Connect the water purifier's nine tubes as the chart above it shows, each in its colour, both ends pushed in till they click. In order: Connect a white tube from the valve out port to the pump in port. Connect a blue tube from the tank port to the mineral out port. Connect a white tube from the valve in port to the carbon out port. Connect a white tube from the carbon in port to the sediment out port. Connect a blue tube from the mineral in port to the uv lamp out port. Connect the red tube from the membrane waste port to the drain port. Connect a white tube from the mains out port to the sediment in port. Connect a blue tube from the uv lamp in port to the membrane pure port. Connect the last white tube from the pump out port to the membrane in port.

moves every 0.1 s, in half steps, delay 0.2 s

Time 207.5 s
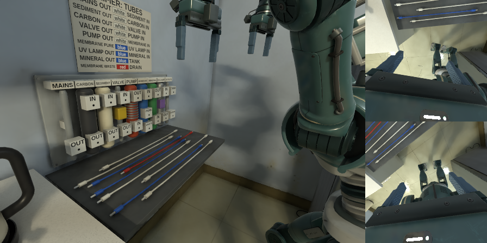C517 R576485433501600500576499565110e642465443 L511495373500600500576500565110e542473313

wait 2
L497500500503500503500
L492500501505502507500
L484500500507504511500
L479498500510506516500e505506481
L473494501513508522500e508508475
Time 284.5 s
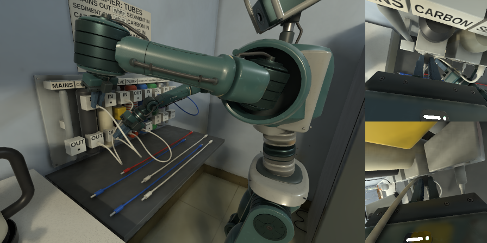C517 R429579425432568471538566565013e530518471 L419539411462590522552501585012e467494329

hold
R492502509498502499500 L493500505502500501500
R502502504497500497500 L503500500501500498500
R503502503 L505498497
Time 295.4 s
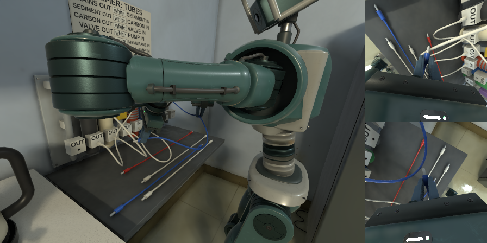C517 R526562474491591541598500522012e570492512 L470562392465589528470461587012e477504301

R502492507500476500500 L558490593516524503500e469494584
R502492510500476500500 L560488590516524503500
R499496510500474500500 L559492592516524503500
R494500513500474500500 L553498592516522503500
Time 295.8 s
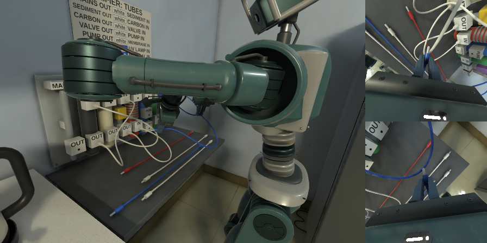C517 R526561476483591539592500539012e577491514 L482560413468584543487451586012e469503319

R487506518500476500500 L546506594516522503500
R482512521500476500500 L540510599516524503500
R479516522500476500500 L531512602515524504500e500518581
R476518522500476500500e519506505 L527514604515524504500e505518575
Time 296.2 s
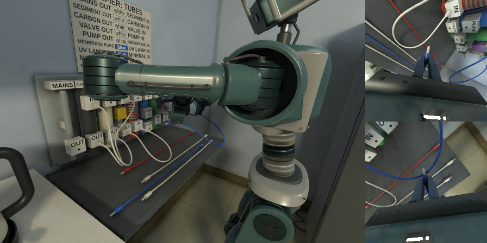C517 R524561479476591535583500556012e583492516 L494560434475578558503441581012e465506338

R475518523500476500500 L526516606516524503500e509522573
R477518525500476500500 L524518602516522503500e513528568
R474520525500476500500 L515518597513522503500
R467522527499478502500 L502520591513520503500
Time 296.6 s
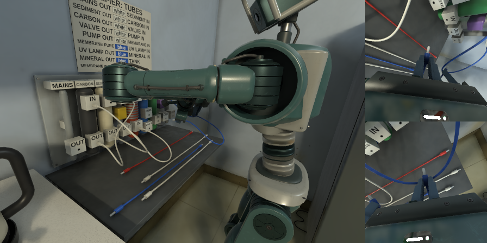C517 R519565484470591530571500571012e588494517 L501563457485570569518433572012e465511355

R454522532499482502500 L481524578512516502500
R445524535500486500500 L461528564510514501500
R437526538502488501500 L441532552509510502500
R431526541502492501500 L429534544506508502500
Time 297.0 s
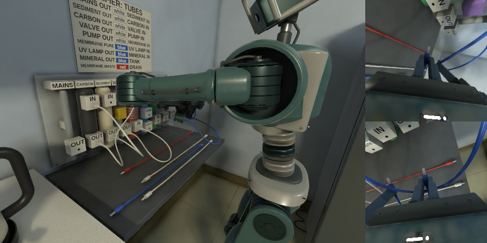C517 R511570491466591524559500581012e589497518 L500568476494564577529428563012e469516367

R431526541500494500500e455506491 L427532540504506501500e506490521
R437522538500494500500e457504490 L432526537504504501500e508478528
R447516531 L443520530503502500500e511476533
R458510525499498502500 L452510525502502501500
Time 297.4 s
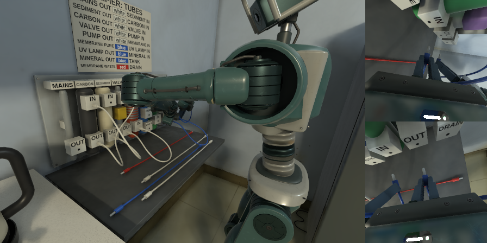C517 R496576500465591522554500584012e581499516 L487575486499561580533425558012e470517371

R472506518 L467504517
R483504511 L481502510
hold
L497500500
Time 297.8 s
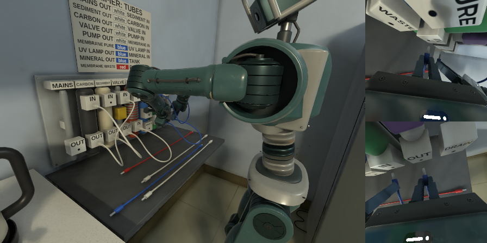C517 R488578505464591521552501585012e574500515 L478577491500560580535425556012e473511378

hold
hold
hold
hold
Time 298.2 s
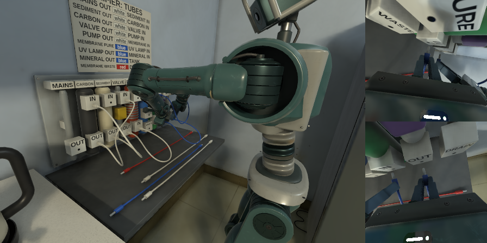C517 R487578505464591521552501585012e574501514 L477577491499560580535425556012e473510379

hold
hold
R497500500 L500502500
R495502503 L499502502
R492504504 L499504502
